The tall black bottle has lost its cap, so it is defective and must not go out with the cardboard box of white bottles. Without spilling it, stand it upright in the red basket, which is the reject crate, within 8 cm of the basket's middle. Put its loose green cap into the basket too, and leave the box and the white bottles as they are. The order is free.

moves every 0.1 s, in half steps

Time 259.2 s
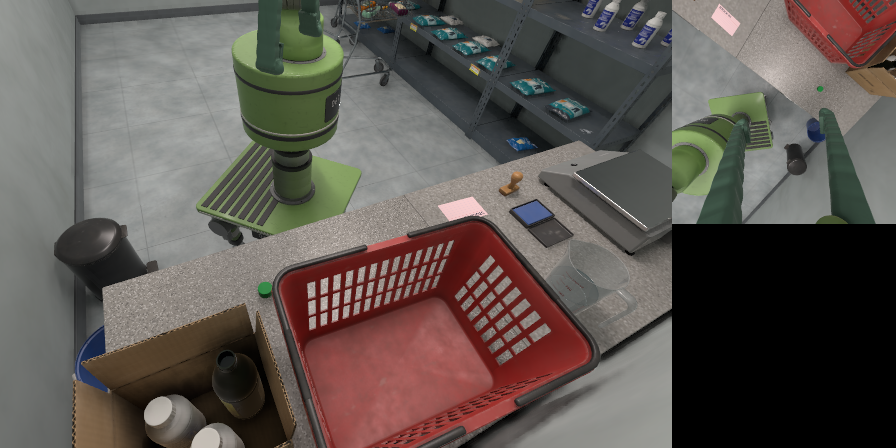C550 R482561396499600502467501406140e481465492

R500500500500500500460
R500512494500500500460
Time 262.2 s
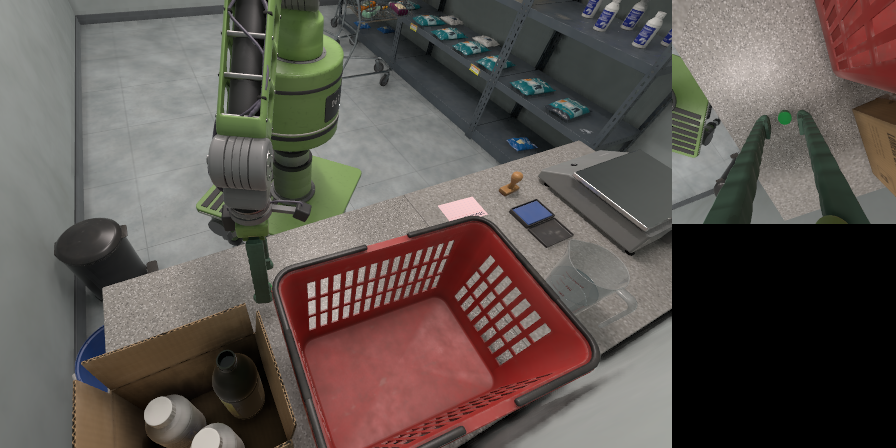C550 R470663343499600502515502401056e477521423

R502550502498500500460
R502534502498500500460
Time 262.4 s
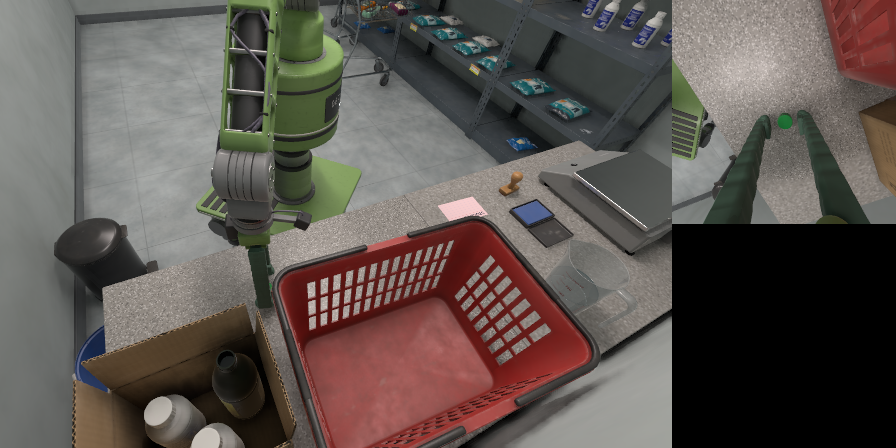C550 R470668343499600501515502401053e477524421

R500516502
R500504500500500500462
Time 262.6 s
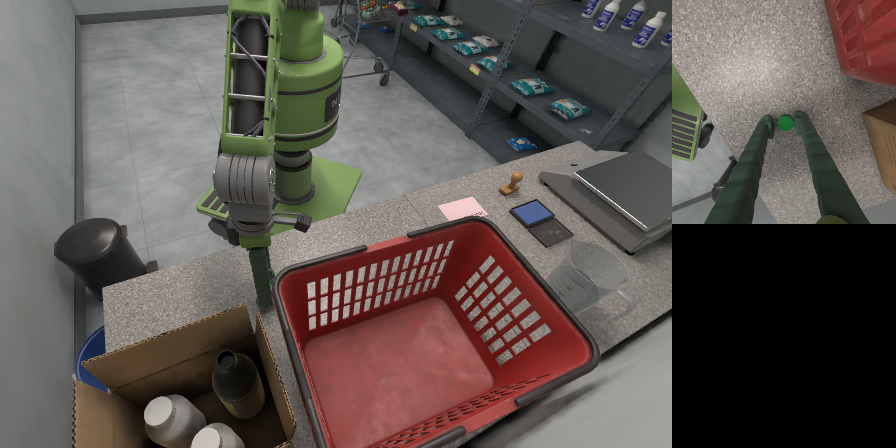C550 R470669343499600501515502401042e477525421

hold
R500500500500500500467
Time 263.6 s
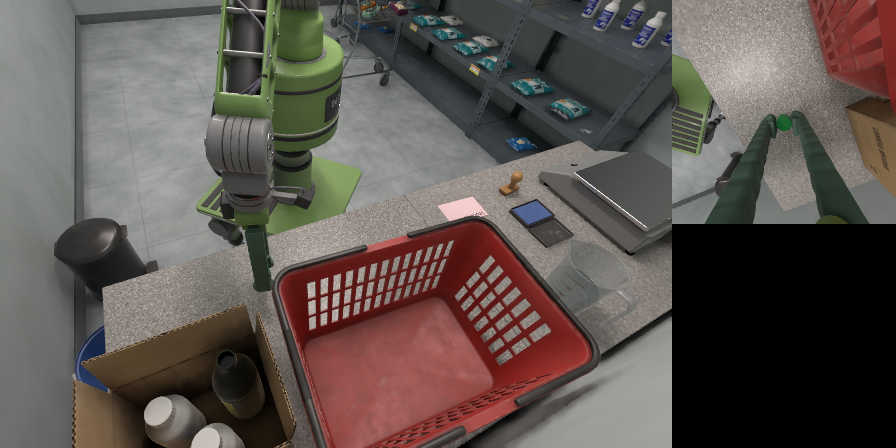C550 R471651343498600500515501401030e477516425

R504398496500498500500
R508396496500496500500
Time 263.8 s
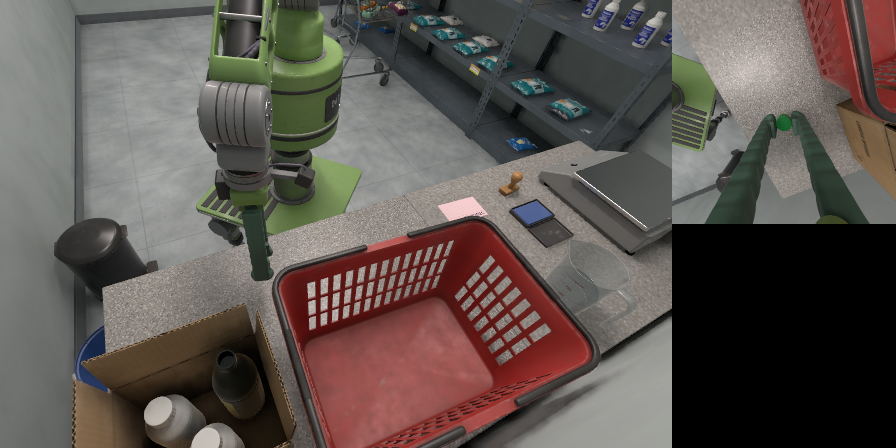C550 R471642342498600500515500401030e478510429

R514394497498496500500
R522394497498496500500
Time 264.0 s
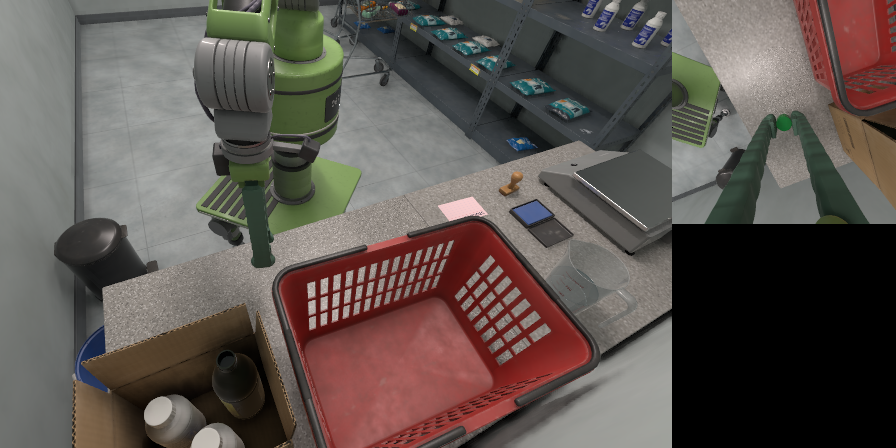C550 R473627342498600498517498401030e478504433

R530398492498494498500
R539404488498494498500
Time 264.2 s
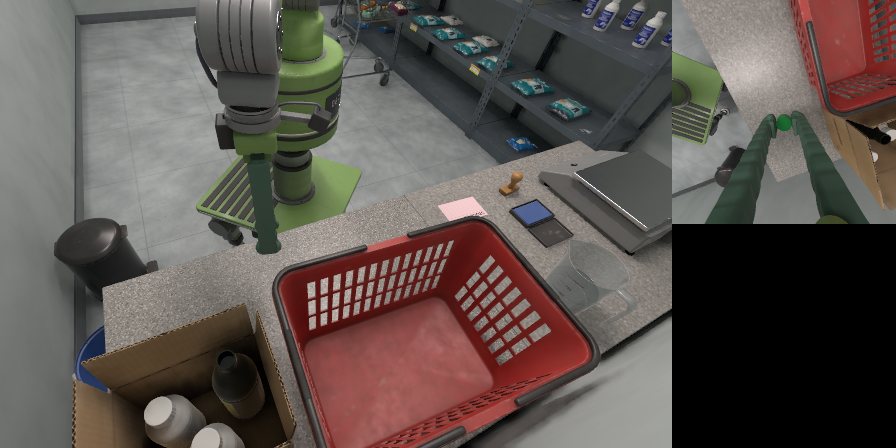C550 R477616340499600497520497402030e480500436

R551412483496494498500
R567426478496494498500
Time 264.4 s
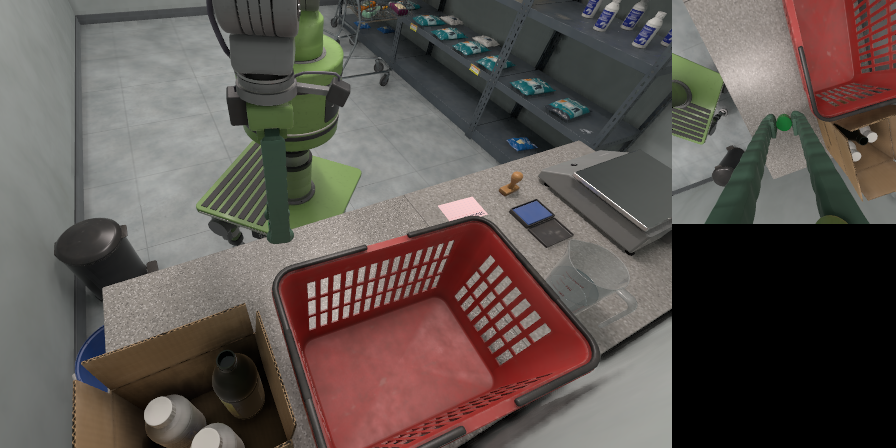C550 R483606338499600495522495403030e482497439

R579440474496494498500
R591456471496494498500
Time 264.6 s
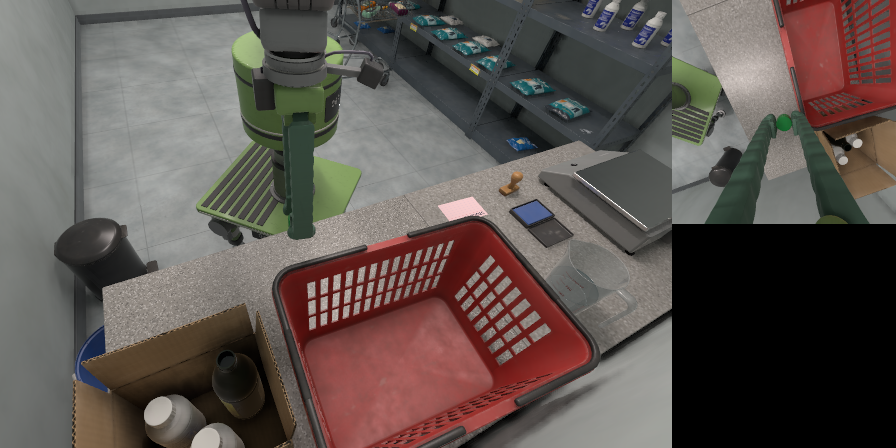C550 R493600335500600494524494403030e486498439

R599468472494494498500
R601480472494492496500
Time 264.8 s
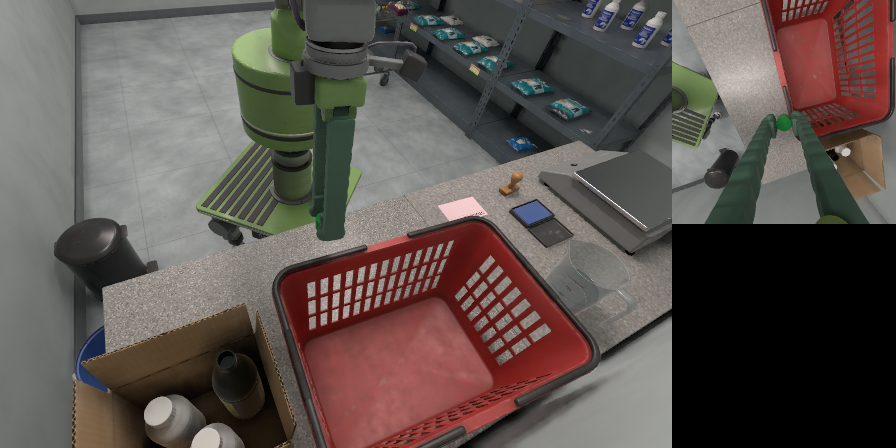C550 R504597332500600492526492404030e491500437

R600492470494492496500
R600506470494492496500
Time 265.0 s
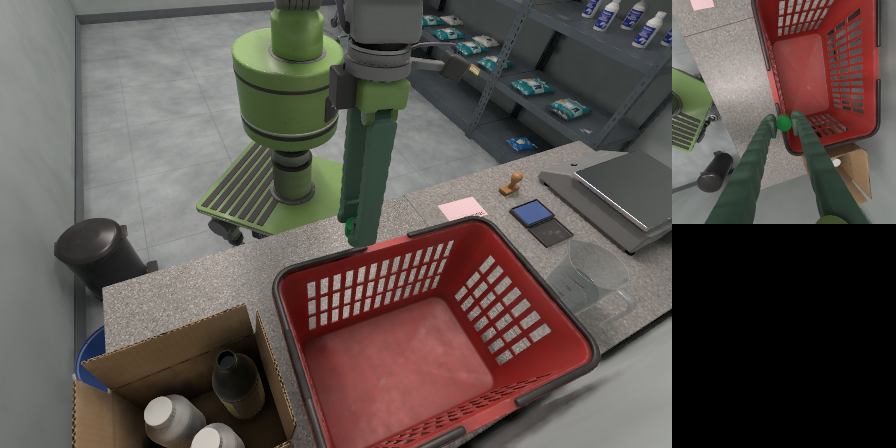C550 R515596329501599490529490405030e496503435

R603516474494494496500
R599528476492494496500
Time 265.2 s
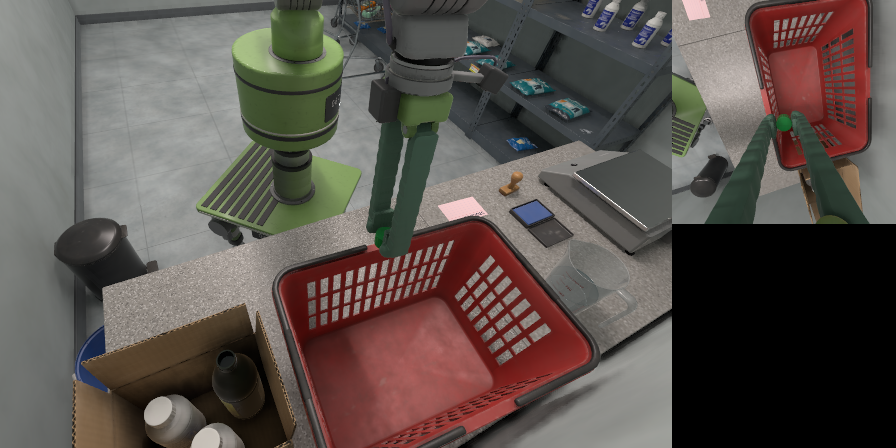C550 R527598326502599488531488406030e501508433

R591540477492494496500
R581556479494494496500
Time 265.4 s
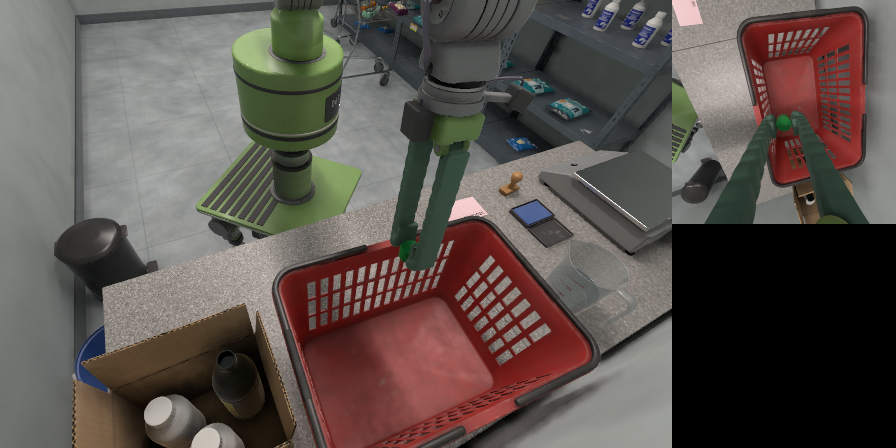C550 R537604324503599486534486407030e506513431

R573568482496494496500
R563578482496496496500
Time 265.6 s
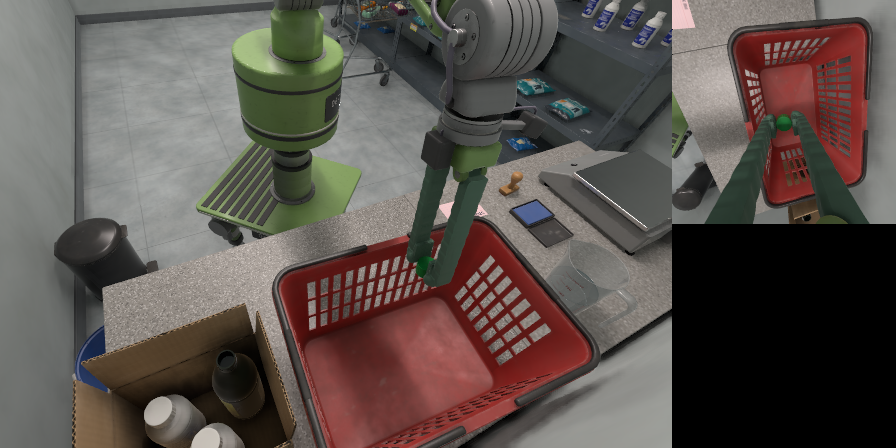C550 R545612322504599485535485408030e511519429

R553584483494496496500
R543592486
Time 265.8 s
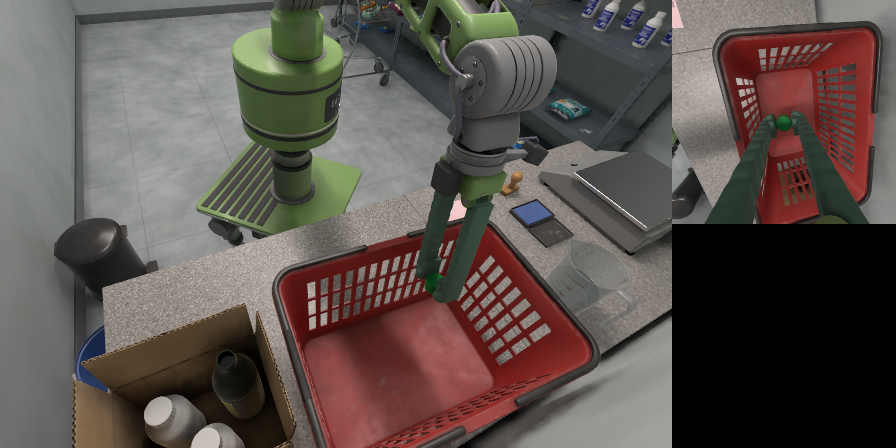C550 R550622320505599484537483408030e514525427

R535602490496498498500
R530606490
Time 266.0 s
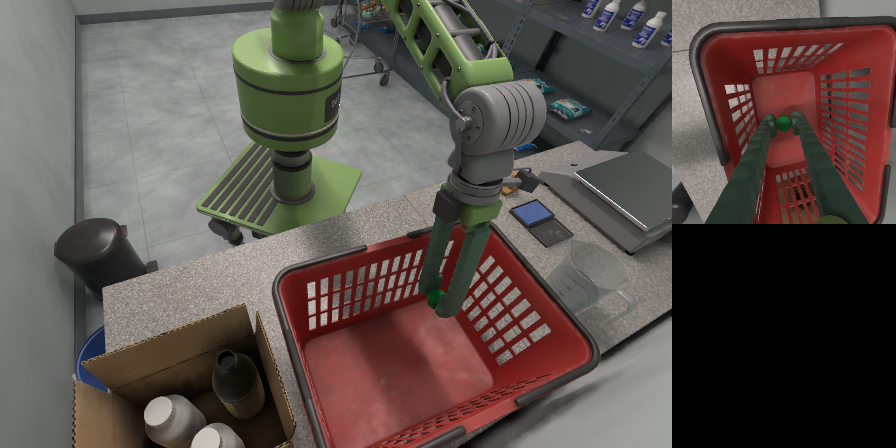C550 R554634319505598483537483409030e516531425

R526606491
R522606493
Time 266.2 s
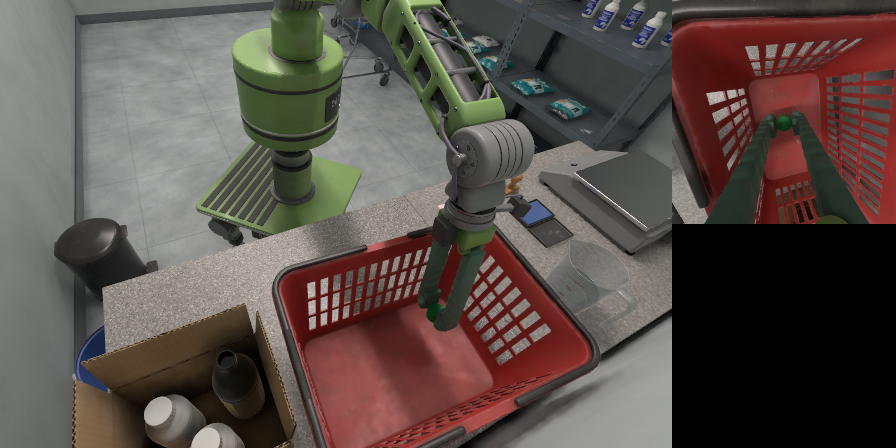C550 R557645318505598483537483409030e518540423

R518604495
R510592495
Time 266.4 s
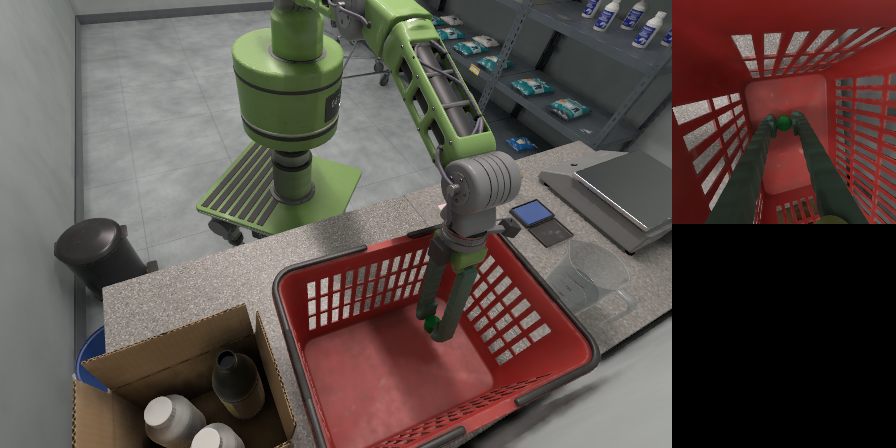C550 R558657318505598483537482409030e520548422

R504576498
R502552498
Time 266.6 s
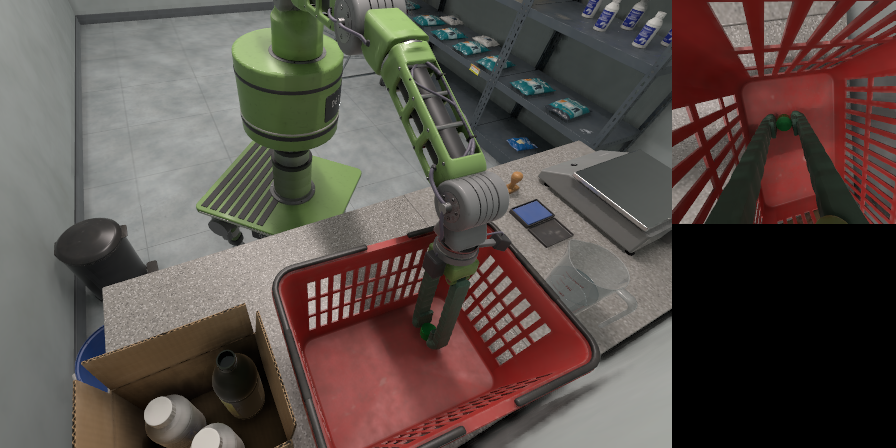C550 R559665318505598483537482409030e520554421

R500532500
R498516502
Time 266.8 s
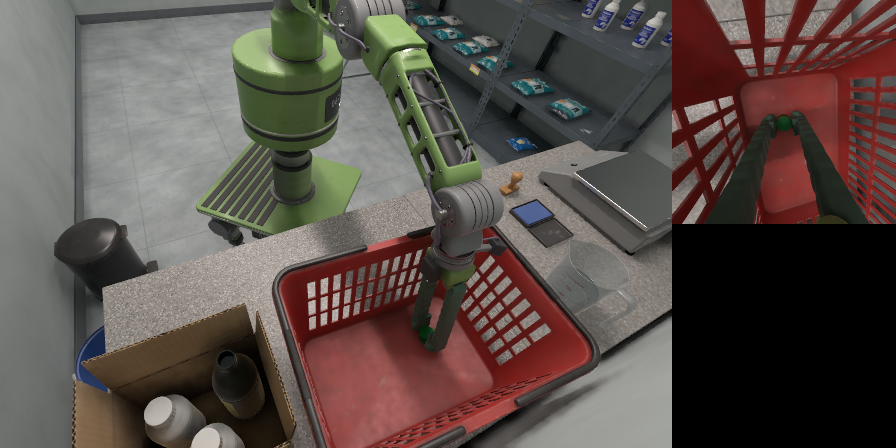C550 R559667318506598482537482409030e520556421

hold
hold
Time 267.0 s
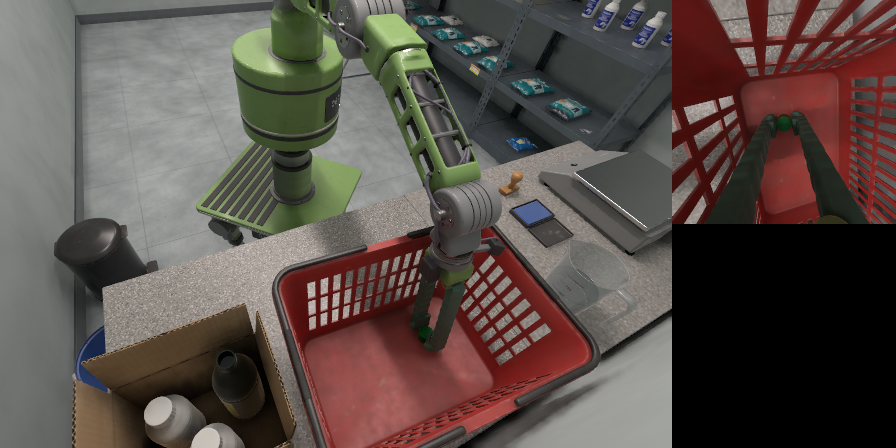C550 R559667318506598482537481409030e520556421

R500500500500500500515
R500500500500500500510
hold
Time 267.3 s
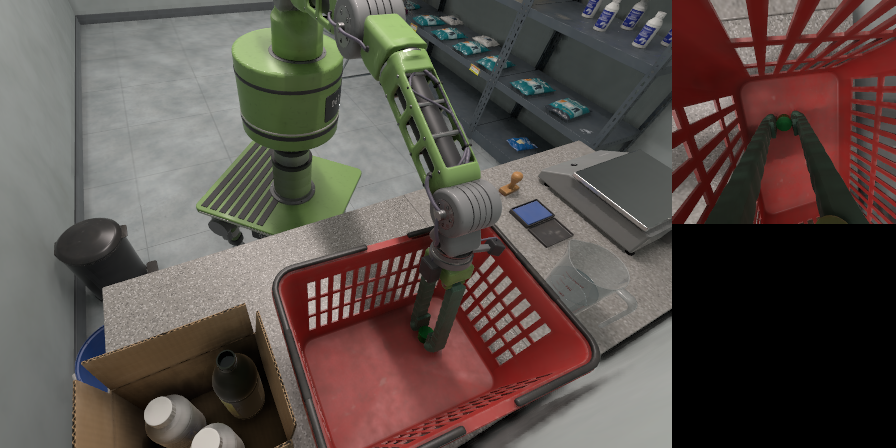C550 R559667318506598482537481409030e520556421

hold
hold
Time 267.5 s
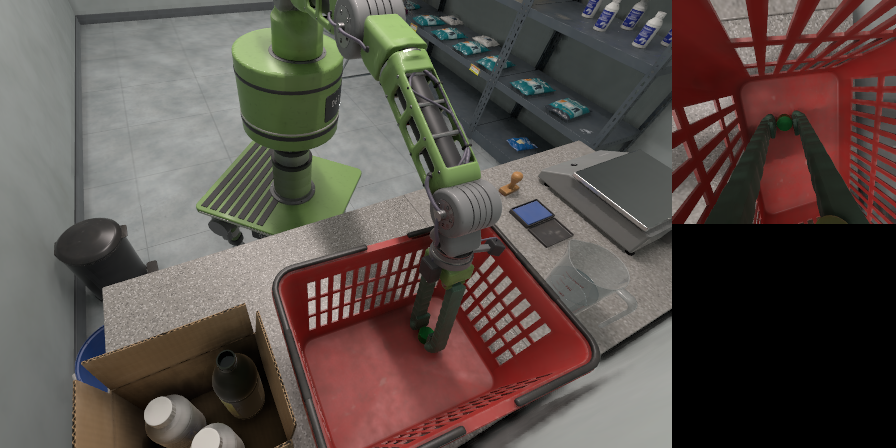C550 R559667318506598482537482409037e520556421

hold
hold
hold
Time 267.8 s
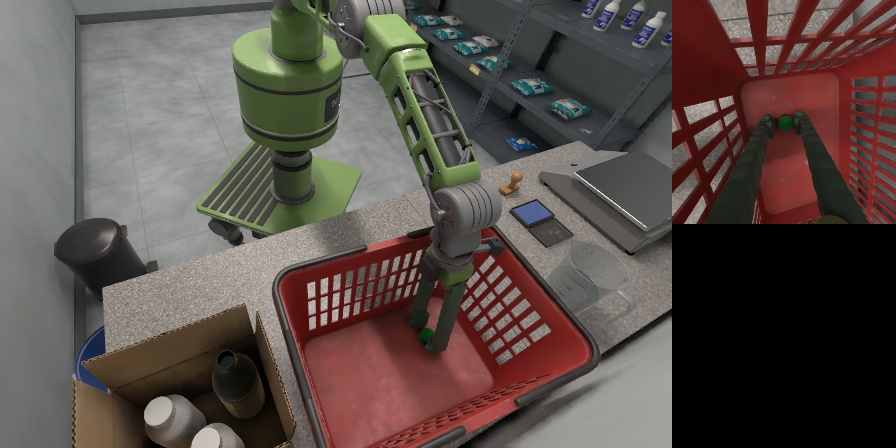C550 R559667318506598482537481409040e520556421

R500488500500500500503
R500468500
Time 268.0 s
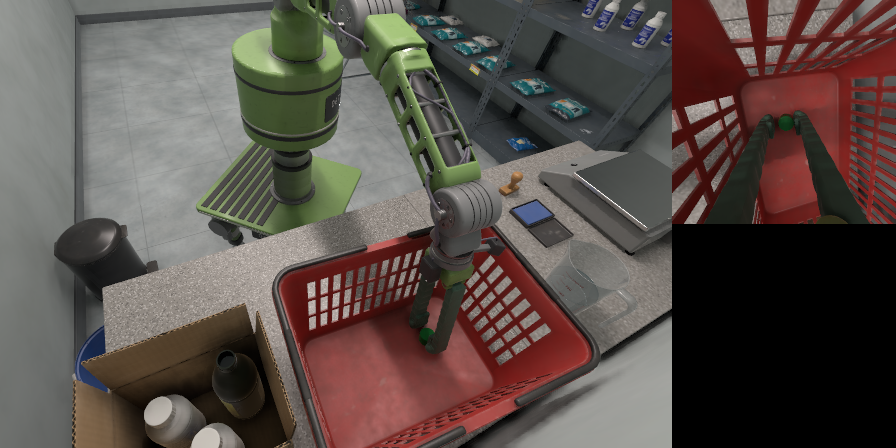C550 R559667318506598482537481409040e520555421

R496440500
R492414498
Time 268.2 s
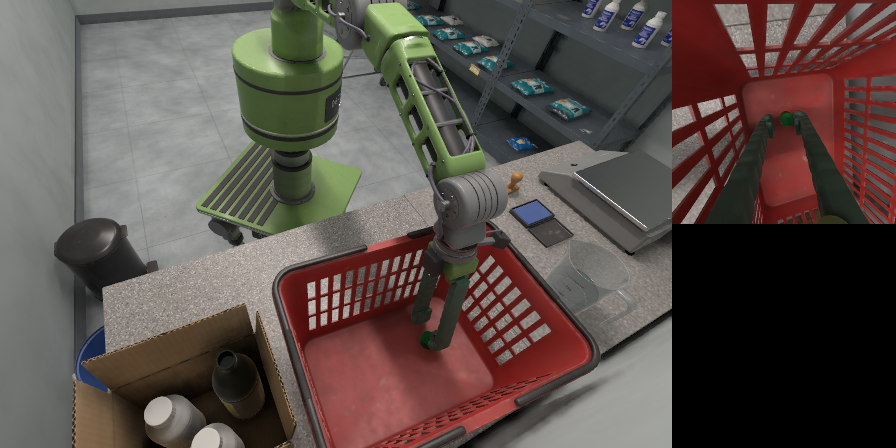C550 R558660318506598482537481409042e520550422

R484400495
R472398496
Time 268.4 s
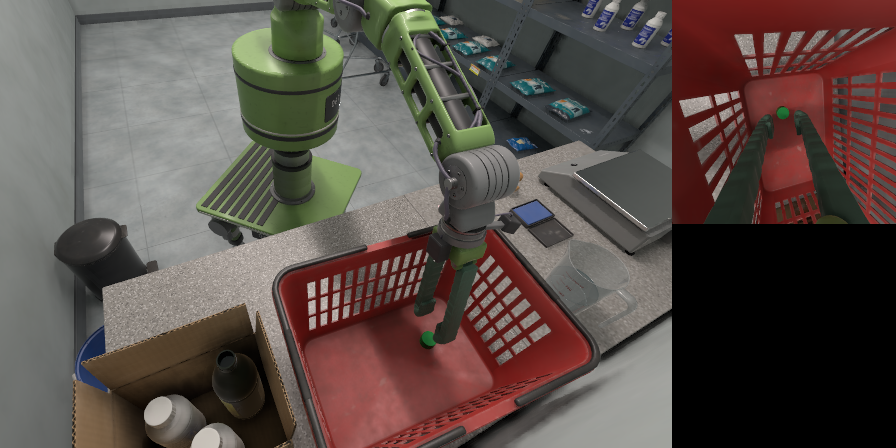C550 R557649317506598482537481409043e519543423

R460400496502504500500
R452402495504512496500
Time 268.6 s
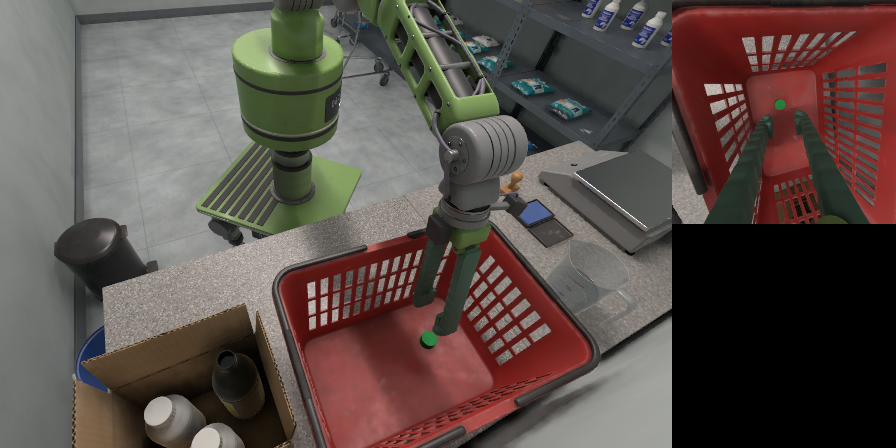C550 R552638317506598482536481409043e516536424

R443408491508520494500
R437418489510528491500
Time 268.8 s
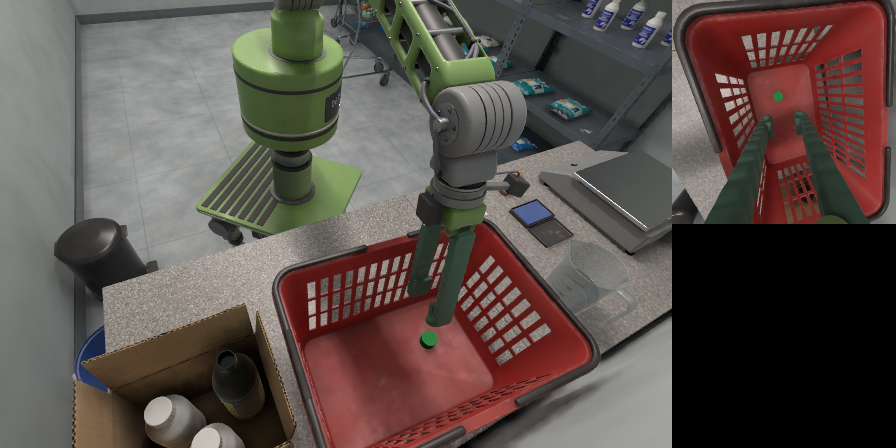C550 R546627316507598483528482406043e512531424

R437430487509532487500
R437438489507534488500
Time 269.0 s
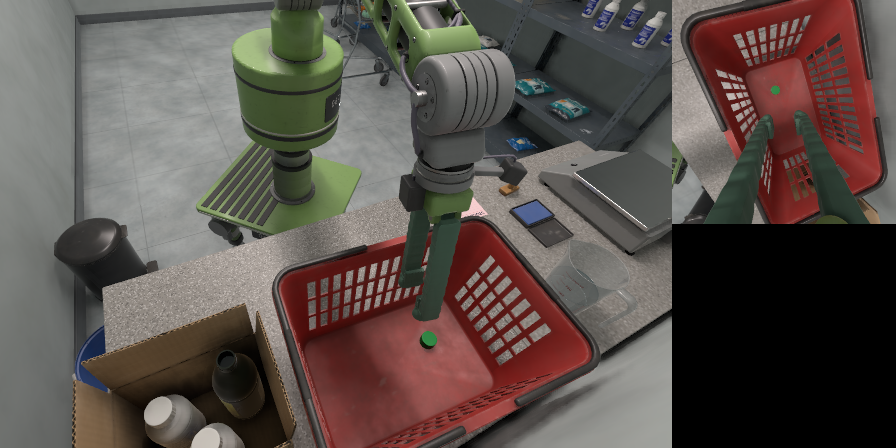C550 R539619315510598485515484403043e507529423

R439448489507534488500
R443452489507532488500
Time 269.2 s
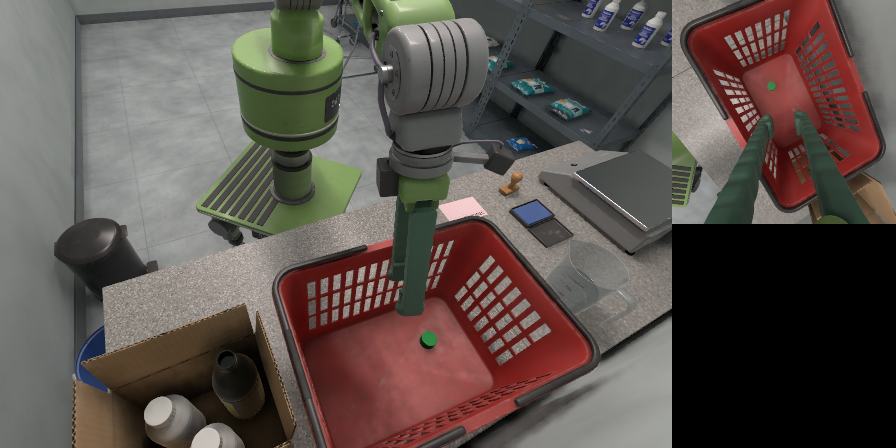C550 R532613314513598486501486401043e502527423

R443458487505532488500
R445458489503534486500
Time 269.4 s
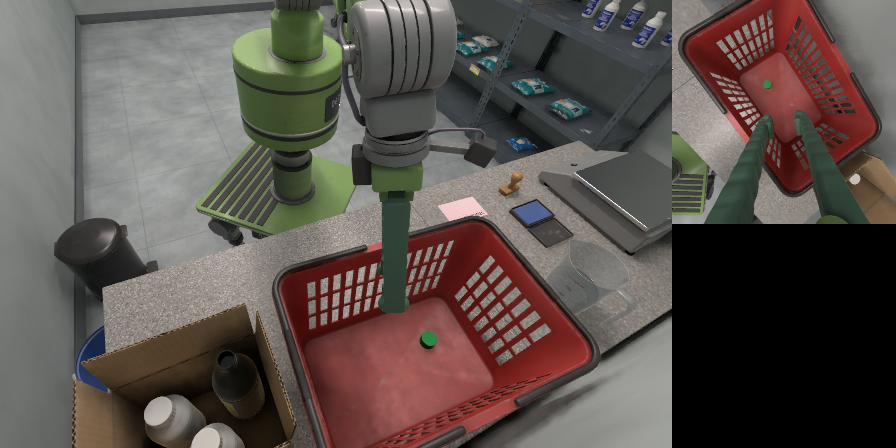C550 R525609314516598486488488401043e497525422

R445458489501534486500
R445462487501534486500
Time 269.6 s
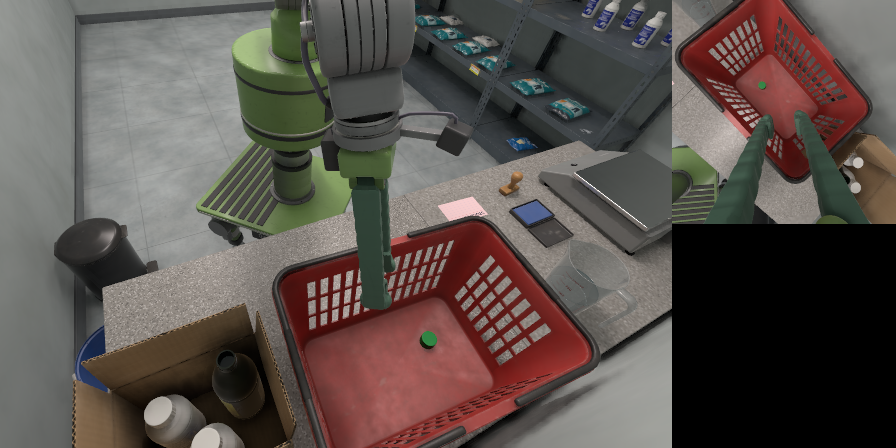C550 R519604313520597484474490404043e493521423

R447464485501534486500
R447464485499532486500
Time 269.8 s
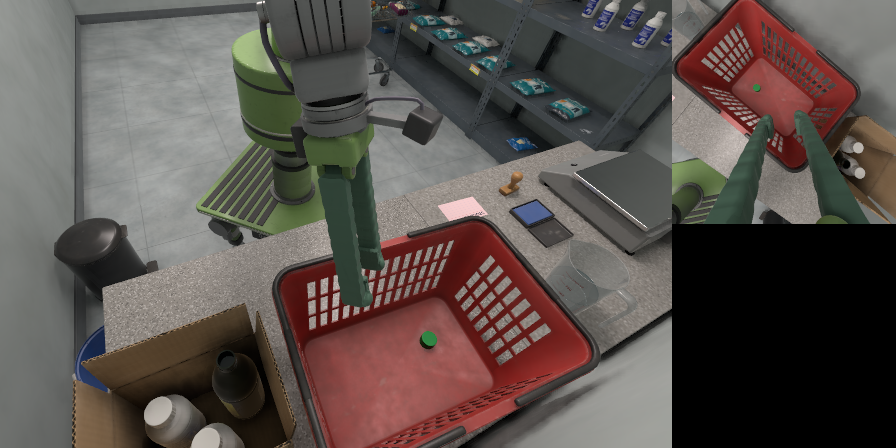C550 R513601312523596482461492408043e489518424

R445462485497532486500
R443466485497534486500
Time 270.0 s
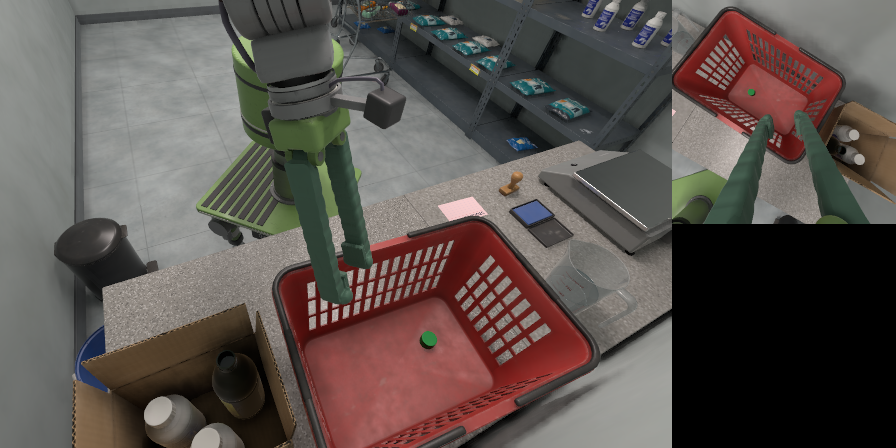C550 R507597311526594478450494414043e485514426

R441470481497534486500
R441468475495532486500
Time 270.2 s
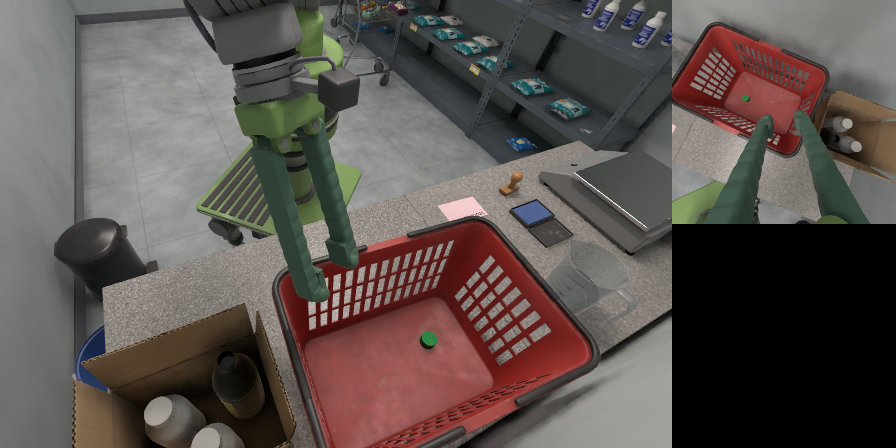C550 R501593309528592473438496421043e481511428

R436470468493532486500
R432478462491534486500
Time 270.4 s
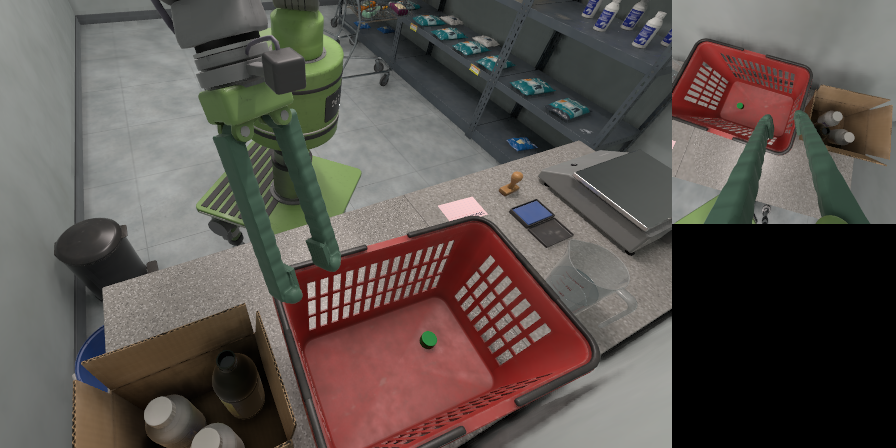C550 R494590306529590467429498430043e477509429

R429490454491534488500
R425498444491532490500
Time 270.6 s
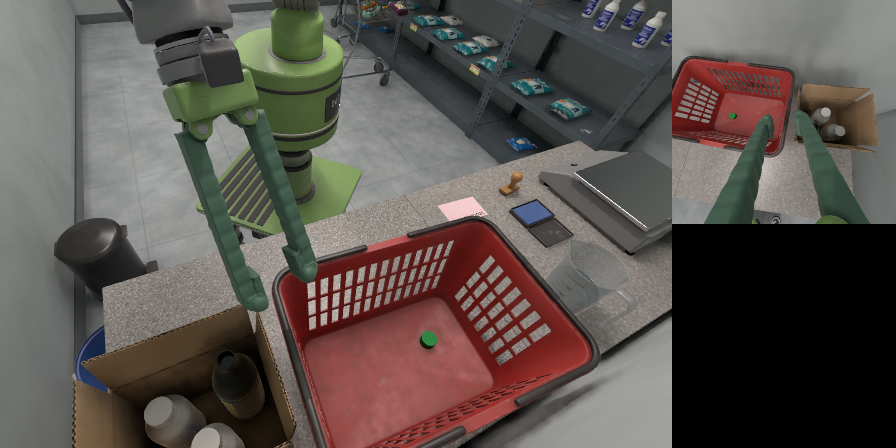C550 R486589302529587461420500440043e473509430

R431520440491530490500
R441550441492524492500
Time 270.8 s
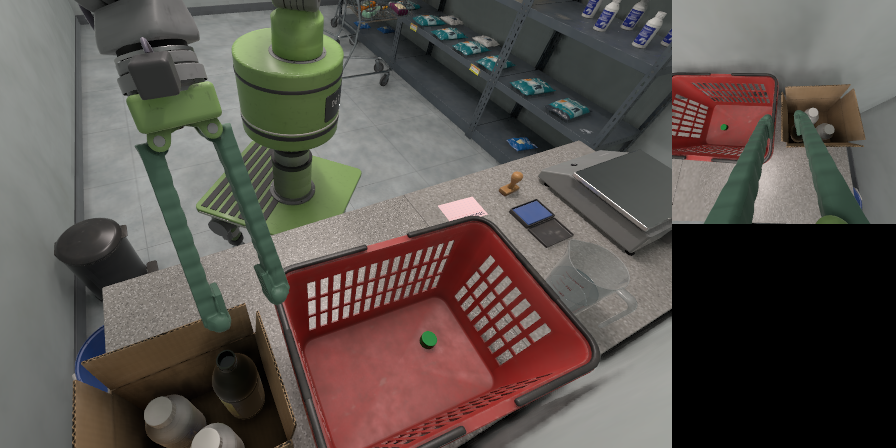C550 R479591295528585455414502450043e470514427

R457560456494516496500
R479556475
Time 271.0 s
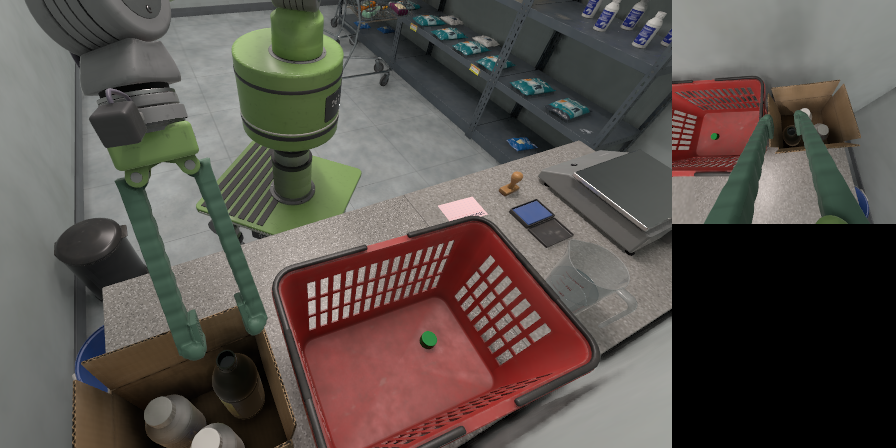C550 R474598290526584452411503455043e468519424

R493536490
R498516498
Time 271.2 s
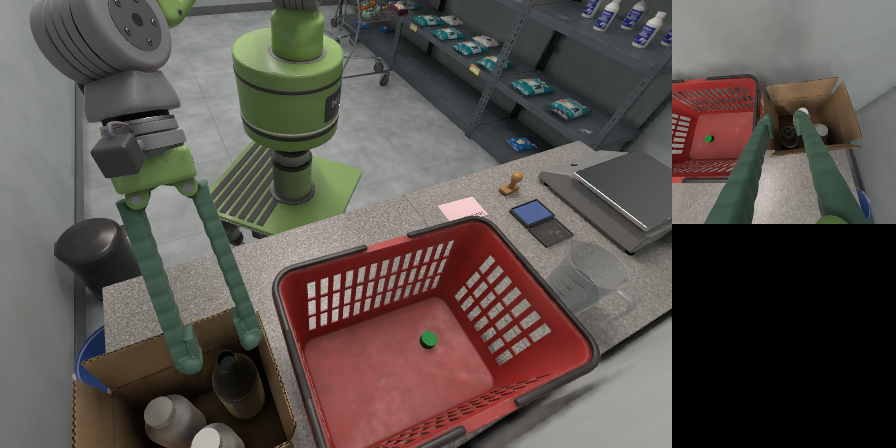C550 R473602289526584452410502456043e467522423

R500504500498500500500
hold
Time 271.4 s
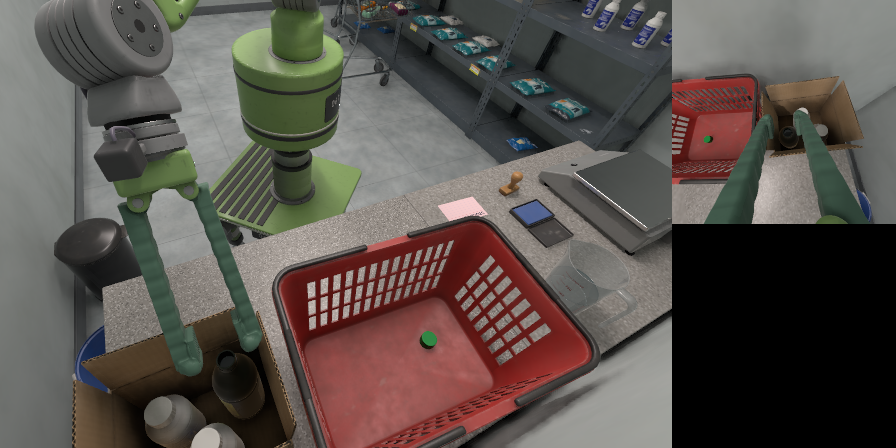C550 R473603289526583451410502456043e467521424

hold
R496520500
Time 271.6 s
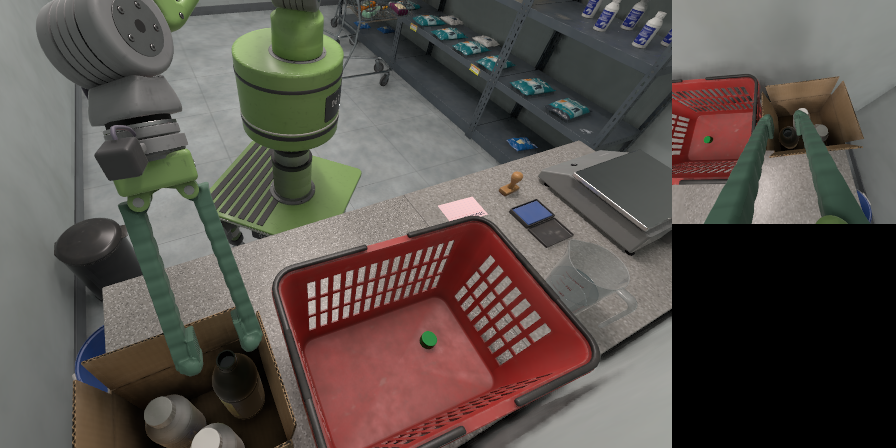C550 R473603289526583451410502456043e467521424

R492544500
R492568500
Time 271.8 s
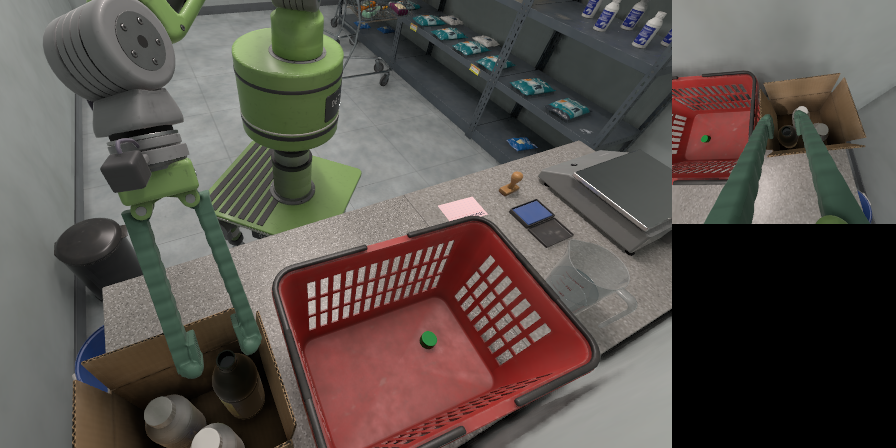C550 R472608289526583451410502456043e467522423

R496576500500500500466
R500564500
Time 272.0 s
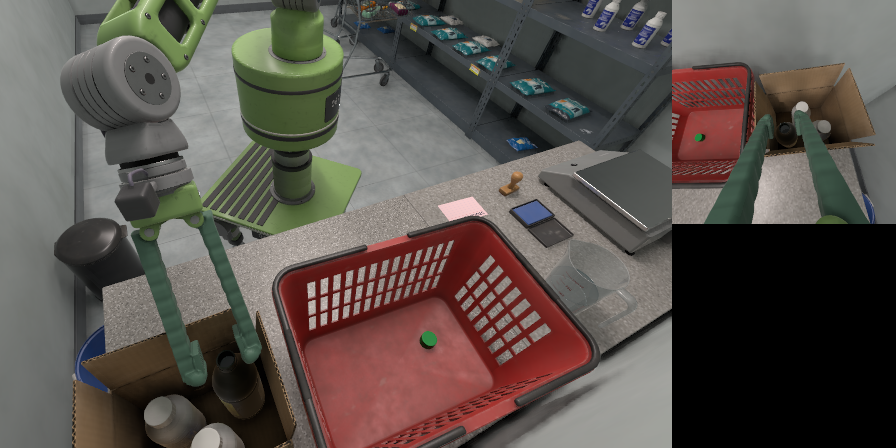C550 R472616289526583451410502455043e467525422

R502542500
R502518500
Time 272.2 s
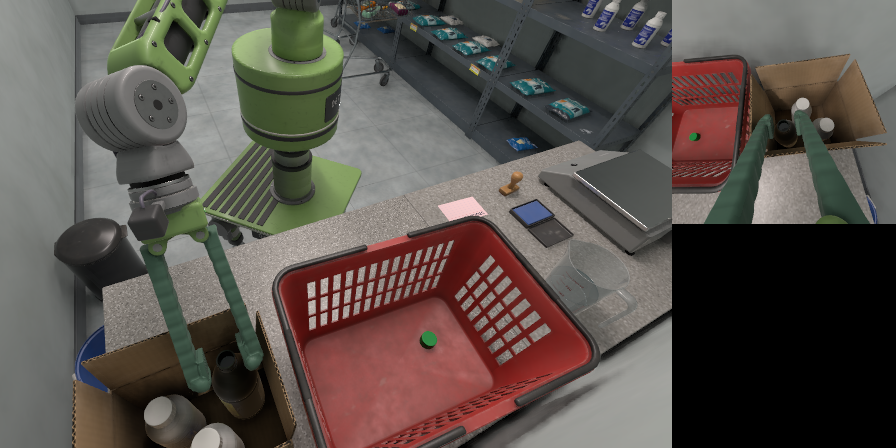C550 R472621289526583451410502455043e467526421

hold
hold
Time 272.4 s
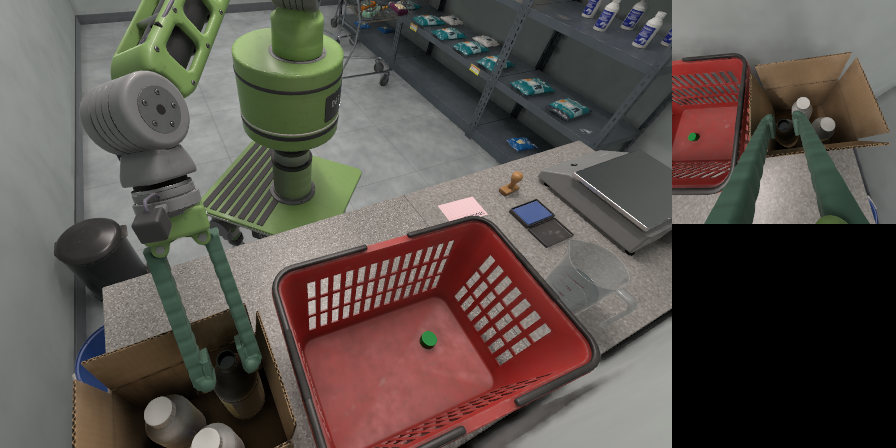C550 R472622289526583451410502456031e467527421

R500500500500500500469
hold
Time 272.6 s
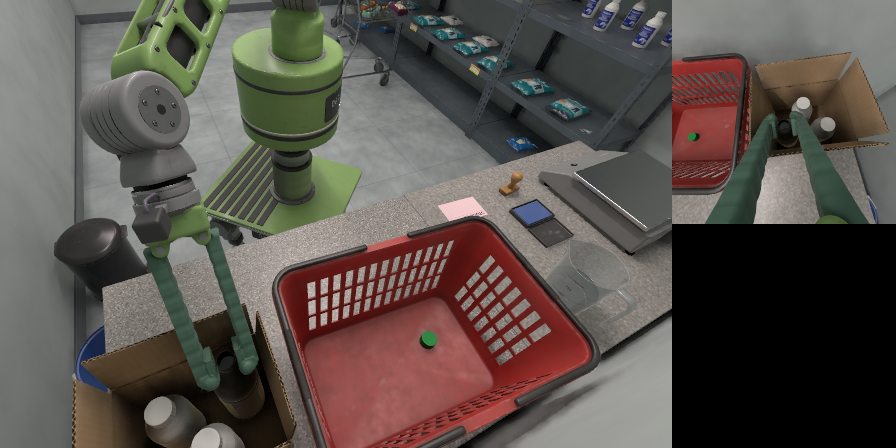C550 R472622289526583451410502456025e467526421

hold
hold
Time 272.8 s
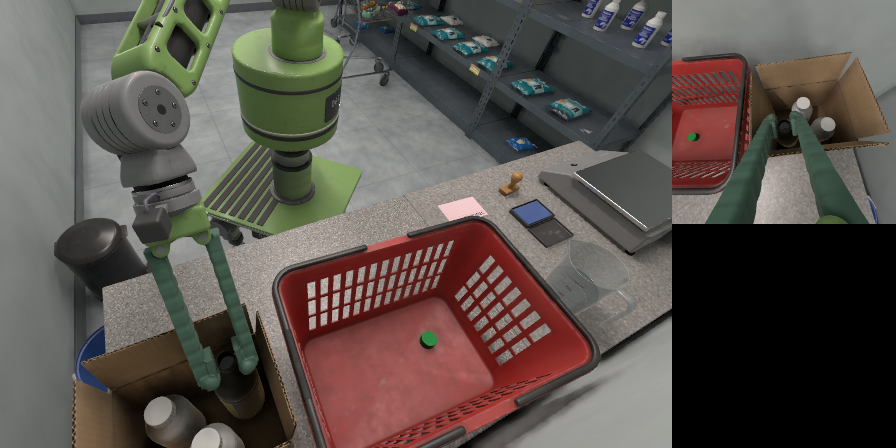C550 R472622289526583451410502456024e467526421

hold
hold
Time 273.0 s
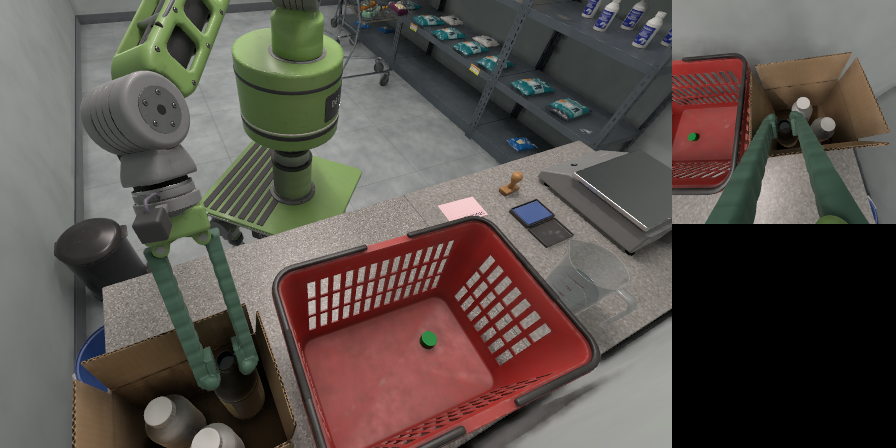C550 R472622289526583451410502456024e467526421

R498496500
R498486500e500486500
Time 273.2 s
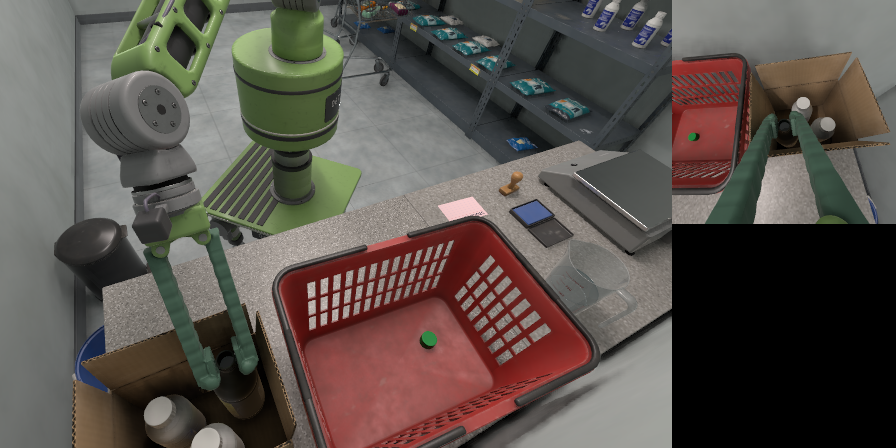C550 R472622289526583451410502456024e467526421

R500472500e500470500
R500456500e502458500
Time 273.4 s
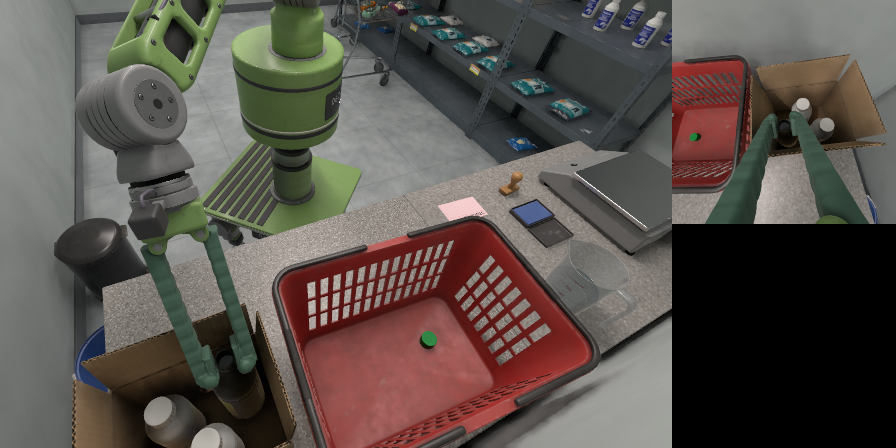C550 R472619289526583451410502456023e467523421

R500446502e502452502
R500438502e500448504
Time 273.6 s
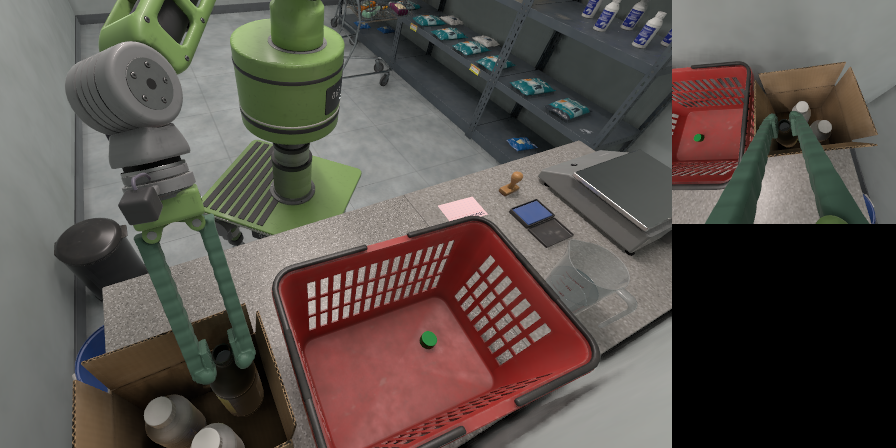C550 R472614289526583451410502456024e467518421

R500442502e500452504
R500454500e500458502
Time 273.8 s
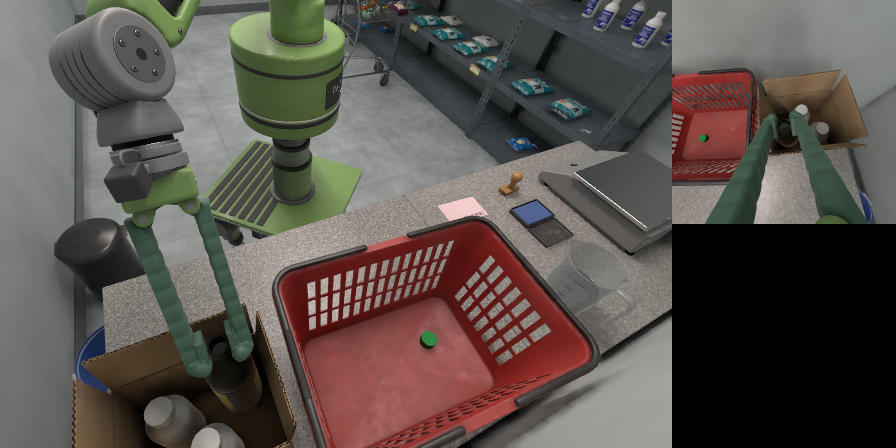C550 R472607289526583451410502455024e467513422

R500458500e500458500
R498454500e500456502
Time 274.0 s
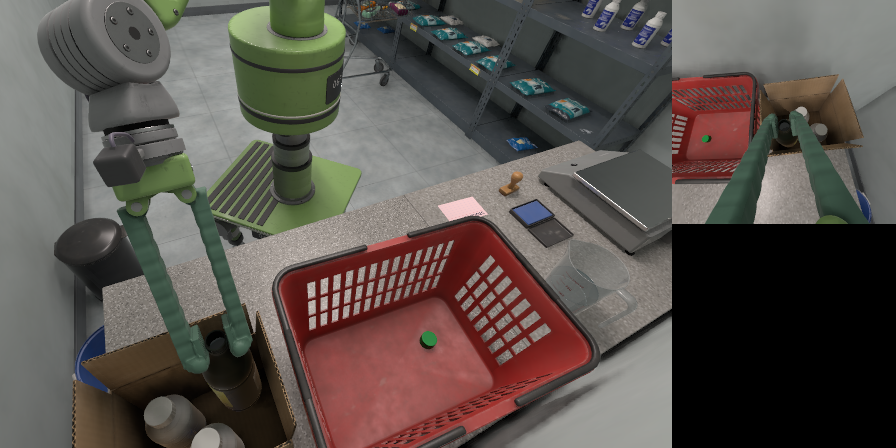C550 R472603289526583451410502455024e467508421

R498456502e500458500
R500458502e500458500
